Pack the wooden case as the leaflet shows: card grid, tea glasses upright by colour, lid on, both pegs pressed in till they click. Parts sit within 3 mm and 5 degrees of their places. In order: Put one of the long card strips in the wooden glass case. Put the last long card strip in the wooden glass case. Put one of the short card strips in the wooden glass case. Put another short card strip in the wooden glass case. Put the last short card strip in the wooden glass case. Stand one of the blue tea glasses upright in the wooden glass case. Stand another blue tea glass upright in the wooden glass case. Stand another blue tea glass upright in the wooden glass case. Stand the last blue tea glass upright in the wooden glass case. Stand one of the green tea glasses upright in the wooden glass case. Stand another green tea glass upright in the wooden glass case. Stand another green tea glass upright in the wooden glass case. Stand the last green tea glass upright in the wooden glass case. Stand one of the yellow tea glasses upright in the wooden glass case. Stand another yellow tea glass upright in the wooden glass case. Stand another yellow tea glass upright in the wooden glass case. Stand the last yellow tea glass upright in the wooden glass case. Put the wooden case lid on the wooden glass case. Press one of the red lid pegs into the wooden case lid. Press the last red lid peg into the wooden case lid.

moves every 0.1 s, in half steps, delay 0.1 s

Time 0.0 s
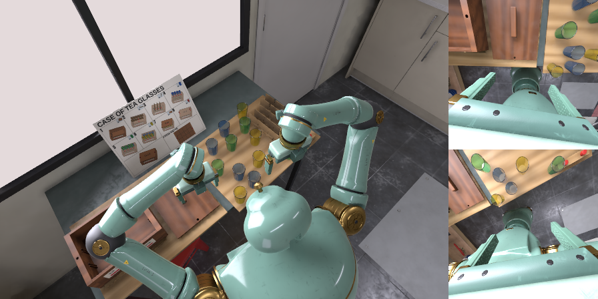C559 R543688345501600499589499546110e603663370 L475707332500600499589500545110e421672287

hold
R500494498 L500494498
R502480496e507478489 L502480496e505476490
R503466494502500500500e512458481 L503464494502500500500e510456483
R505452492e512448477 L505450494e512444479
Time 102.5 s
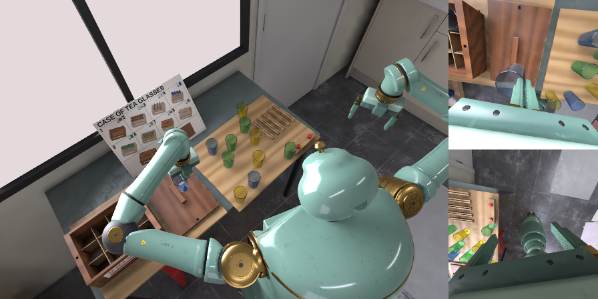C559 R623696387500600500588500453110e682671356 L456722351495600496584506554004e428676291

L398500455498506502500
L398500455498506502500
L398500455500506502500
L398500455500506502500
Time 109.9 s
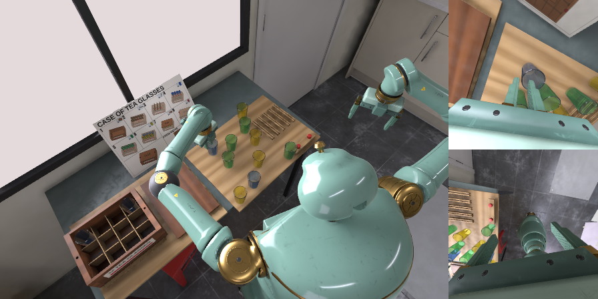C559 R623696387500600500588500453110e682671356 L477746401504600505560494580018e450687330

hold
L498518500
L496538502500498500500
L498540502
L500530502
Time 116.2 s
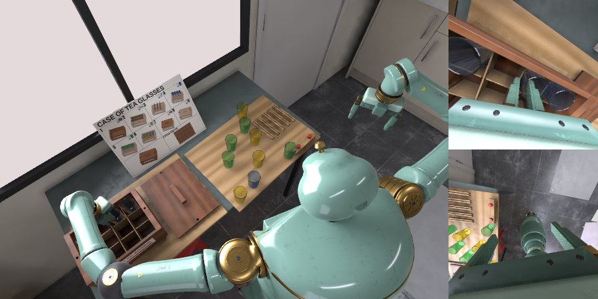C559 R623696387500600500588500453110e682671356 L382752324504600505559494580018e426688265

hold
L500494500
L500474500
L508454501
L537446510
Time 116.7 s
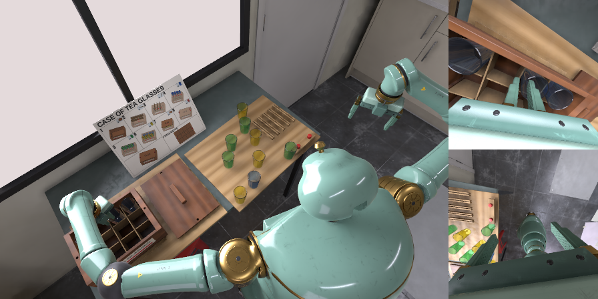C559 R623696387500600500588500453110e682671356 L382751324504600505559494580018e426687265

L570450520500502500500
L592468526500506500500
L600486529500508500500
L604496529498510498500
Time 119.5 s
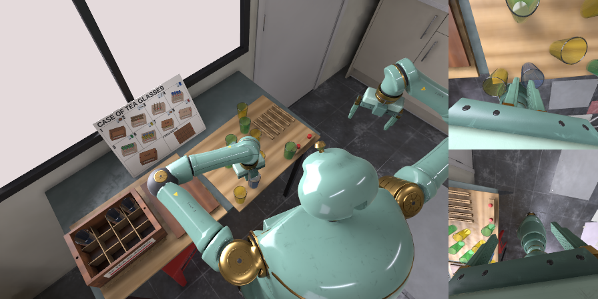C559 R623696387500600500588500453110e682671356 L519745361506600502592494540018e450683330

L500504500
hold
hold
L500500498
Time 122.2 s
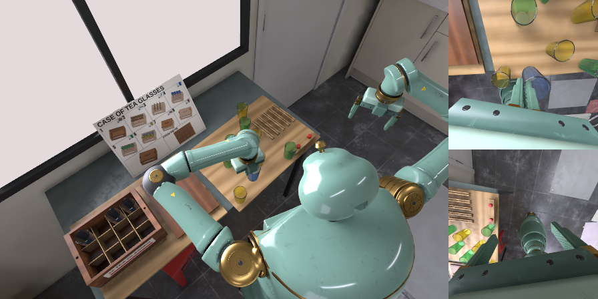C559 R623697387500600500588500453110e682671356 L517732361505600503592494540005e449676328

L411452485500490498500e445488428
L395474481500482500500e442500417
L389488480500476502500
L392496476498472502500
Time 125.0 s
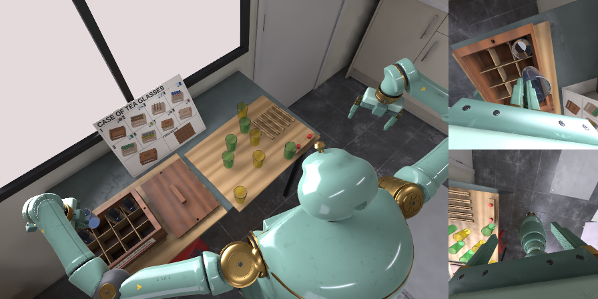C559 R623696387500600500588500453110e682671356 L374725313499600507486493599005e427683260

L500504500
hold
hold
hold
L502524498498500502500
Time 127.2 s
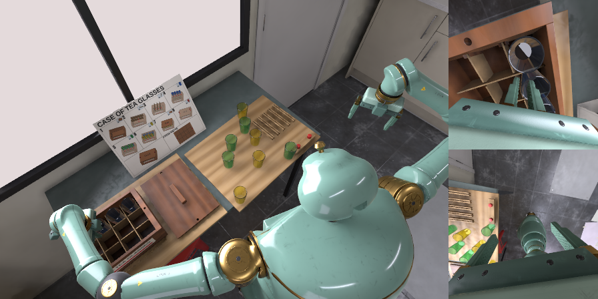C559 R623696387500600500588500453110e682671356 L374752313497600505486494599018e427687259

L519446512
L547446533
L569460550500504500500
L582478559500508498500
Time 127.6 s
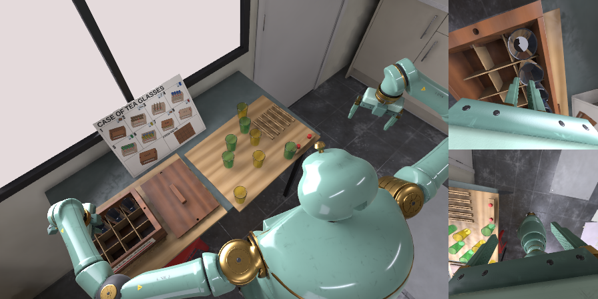C559 R623696387500600500588500453110e682671356 L377743315497600506486494599018e427686257

L588490564500512498500
L590498566500516498500
L590500566500518498500
L590500566500520498500
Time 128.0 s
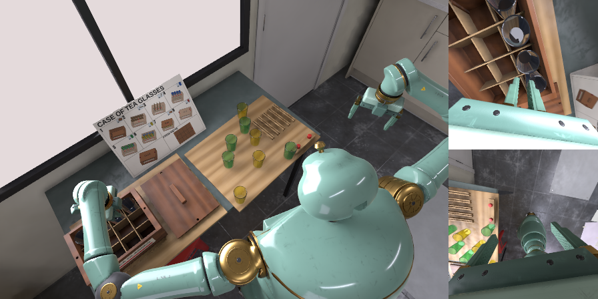C559 R623696387500600500588500453110e682671356 L397739330498600506495494600018e427686259

L588500564500520498500
L588500564500518498500
L588498564500518498500e496492552
L590498564500520500500
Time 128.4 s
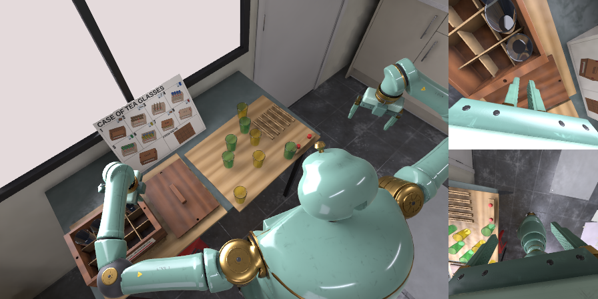C559 R623696387500600500588500453110e682671356 L414739342499600506508494600018e426686268

L588498564500518500500
L588500564500518498500
L588500562500520498500
L588498562500520498500
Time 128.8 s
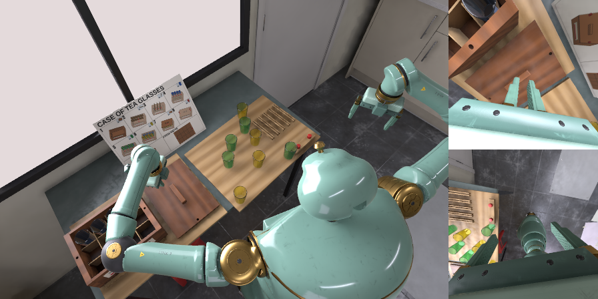C559 R623696387500600500588500453110e682671357 L436739358500600506523495597018e426684283

L588498564502518498500
L586498563502518500500
L586498563500518500500
L586498563500518498500
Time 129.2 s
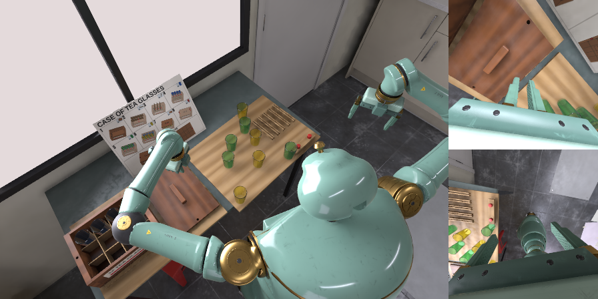C559 R623696387500600500588500453110e682671357 L455739373501600506537494593018e430684301

L588500564502520498500
L586500563502520500500
L586500563502518500500
L586500561502516498500
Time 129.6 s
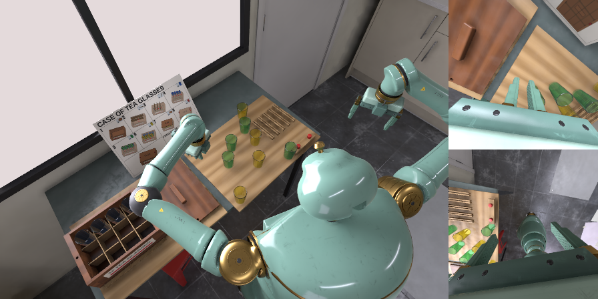C559 R623696387500600500588500453110e682671357 L474739387503600505550494586018e440683319

L584504561502514498500
L582510561502510500500
L567518549
L545524533502502500500
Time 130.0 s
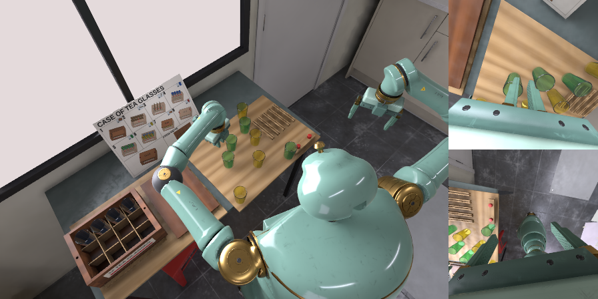C559 R623696387500600500588500453110e682671357 L493741401504600505559494581018e455684335

L522522518
L505516507
L500510500
hold
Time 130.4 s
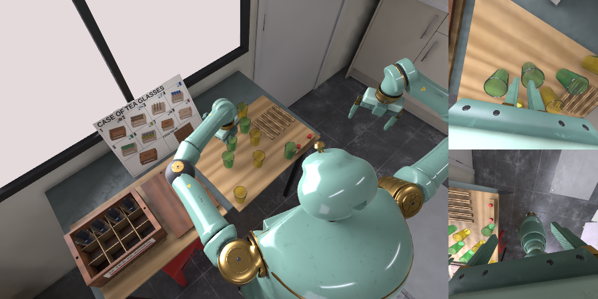C559 R623696387500600500588500453110e682671357 L500745406504600505560494580018e461687339

L498502500
hold
hold
hold
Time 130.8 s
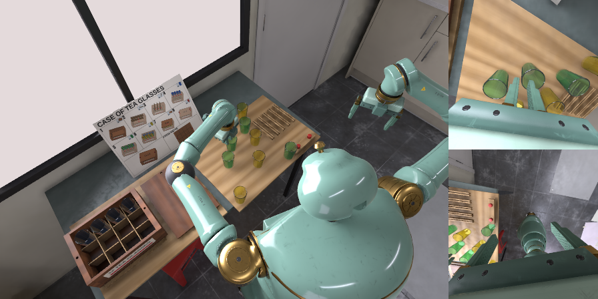C559 R623696387500600500588500453110e682671356 L499746406504600506560493580018e461688339

L498518500498500500500
L496538502
L498540502
L500530502
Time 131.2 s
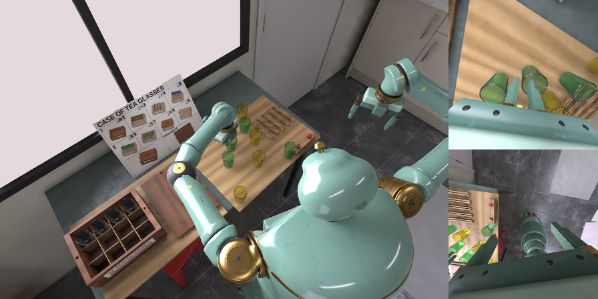C559 R623697387500600500588500453110e682671356 L499751406504600504560494580018e462690340

L500516500
hold
hold
hold
L500500498500500500482
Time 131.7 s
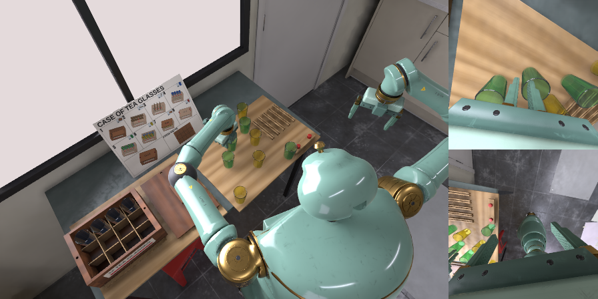C559 R623696387500600500588500453110e682671356 L499755406504600505560494580018e462693340

hold
hold
hold
L500490498
L500472498
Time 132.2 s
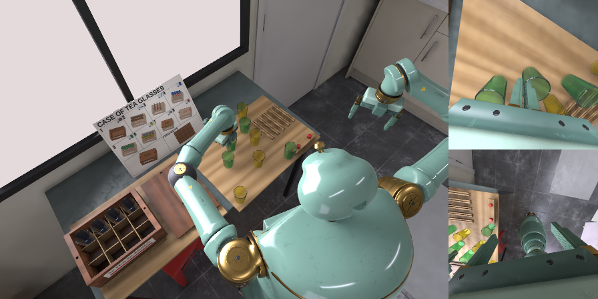C559 R623696387500600500588500453110e682671356 L499755406504600505560494580006e462693340

L500448500
L502426500
L496410496
L489402487
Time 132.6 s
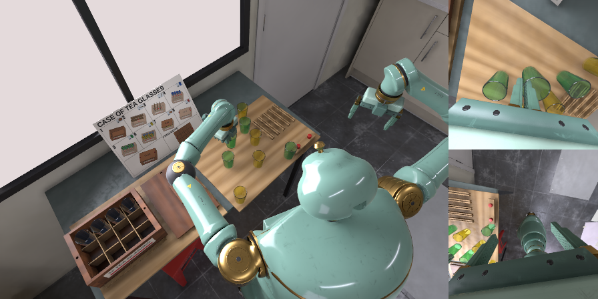C559 R623696387500600500588500453110e682671356 L499744406504600505560494580006e462687340

L475412473
L451430455
L434454441
L425476434
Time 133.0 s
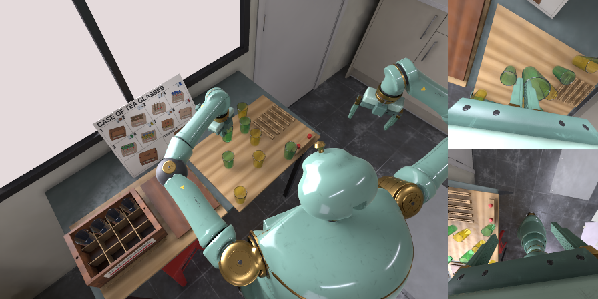C559 R623697387500600500588500453110e682671356 L493726401503600505560494580006e455676334

L421488429
L421496429
L421500429
L421500427
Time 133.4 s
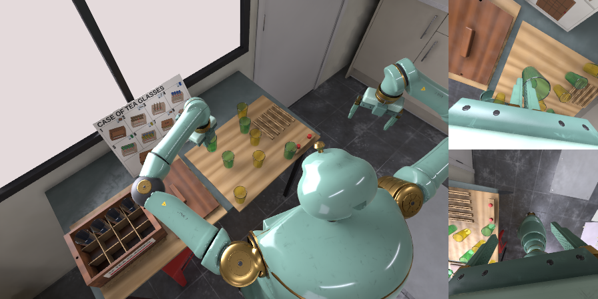C559 R623697387500600500588500453110e682671356 L478723388504600505560494580006e441675319

L421500427
L421500429
L419500429
L419500429
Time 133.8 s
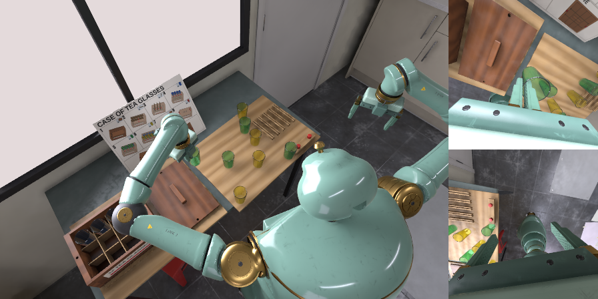C559 R623696387500600500588500453110e682671356 L459723371504600505560494580005e431677300

L421500427
L421500427
L419502429
L421502429
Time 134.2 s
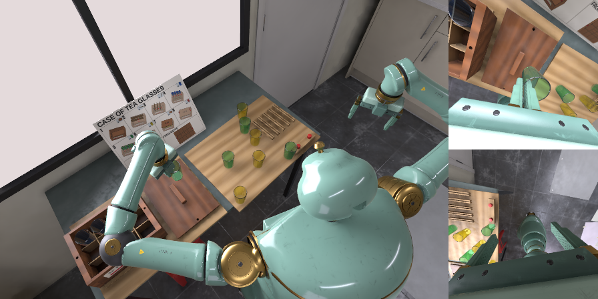C559 R623696387500600500588500453110e682671356 L442722355504600505560494580005e426680282

L421500429
L419500427
L421500427
L421500429
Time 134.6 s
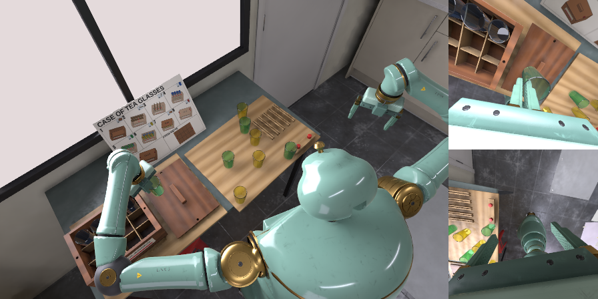C559 R623696387500600500588500453110e682671356 L427722342504600505560494580005e426683266

L421500429
L421500429
L423502431
L427504434
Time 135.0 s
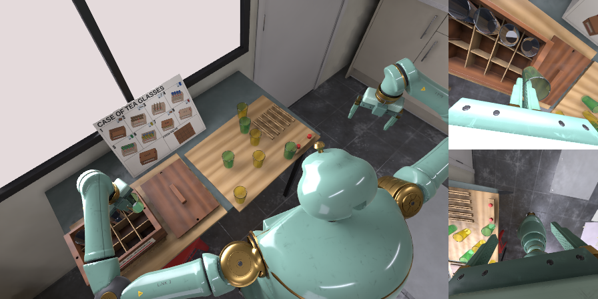C559 R623696387500600500588500453110e682671356 L410723326504600504560494580005e428685255

L438506443
L454508459
L472510475
L489510489500500502500
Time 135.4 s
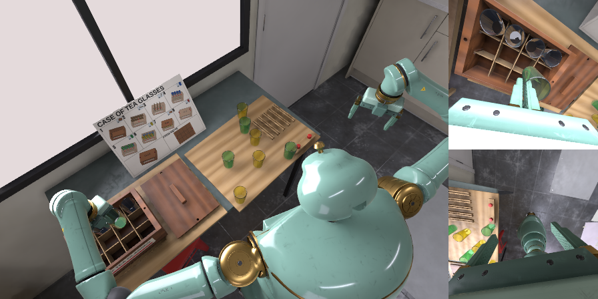C559 R623696387500600500588500453110e682671356 L394724312505600504560494580005e429686250

L498506498
L502504500
hold
L500500500
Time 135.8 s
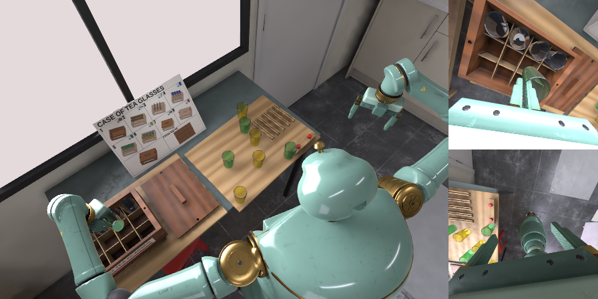C559 R623696387500600500588500453110e682671356 L393726311504600504560495580005e430686249

hold
hold
L500524500
L500550502
L500570500
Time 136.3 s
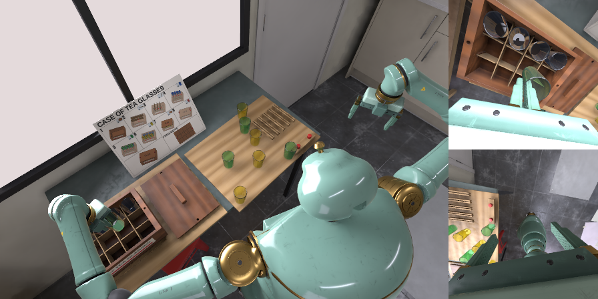C559 R623696387500600500588500453110e682671356 L392728311504600504560495580005e430686249

L500578500502500500500
L500574500
L500562498
L500544498
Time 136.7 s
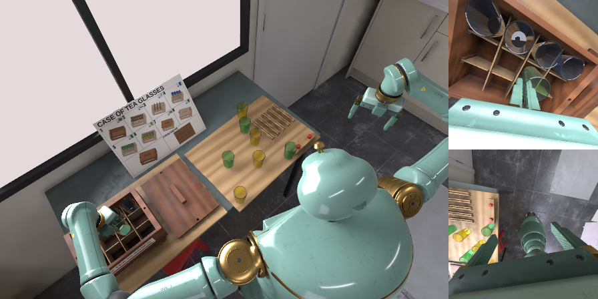C559 R623696387500600500588500453110e682671356 L392743311504600504560494580005e430687248

L500524498
L500510500
hold
hold
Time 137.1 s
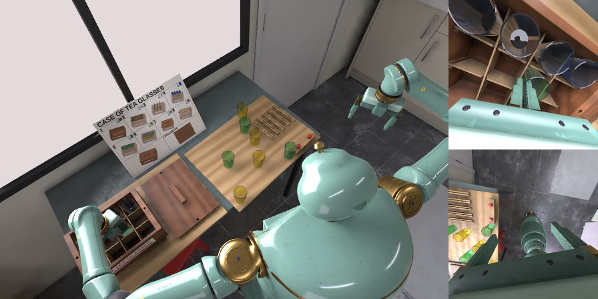C559 R623696387500600500588500453110e682671356 L392752311504600504560494580005e430687248

hold
L500498498500500500513
hold
hold
hold
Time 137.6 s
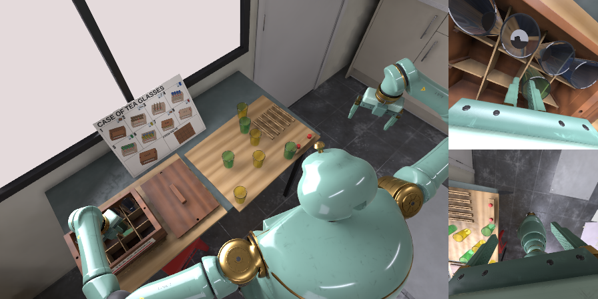C559 R623696387500600500588500453110e682671356 L392752311504600504560494580019e430687248

L502486500
L502462500
L521448508
L552448524
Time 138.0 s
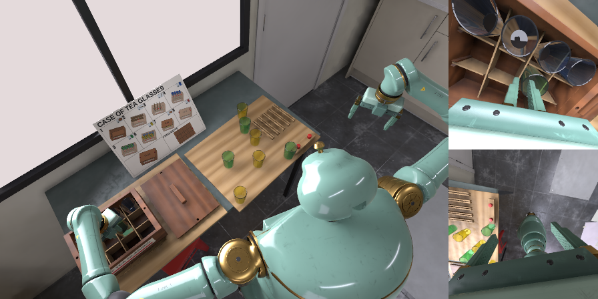C559 R623696387500600500588500453110e682671356 L392749311504600504560494580018e430687248

L577458536
L592476546
L595492548
L599498549
